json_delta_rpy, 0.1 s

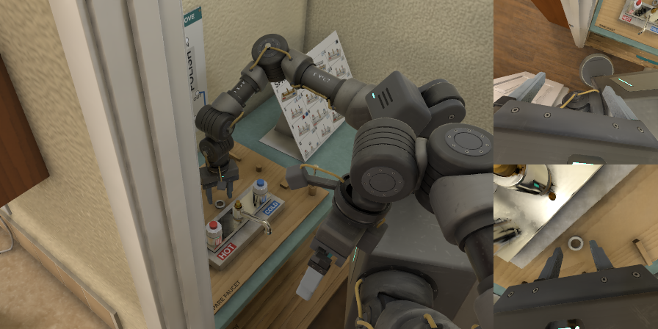R 513 -287 50, 0 1 -100, 82 58 1, 52. L 196 244 553, 21 2 -98, -36 -93 -10, 110. Base. Camera 217 658 1129, 16 -70 -69, -98 -21 0

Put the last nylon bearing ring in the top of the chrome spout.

{"right": {"position": {"x": -0.3, "y": 0.0, "z": -7.1}}}
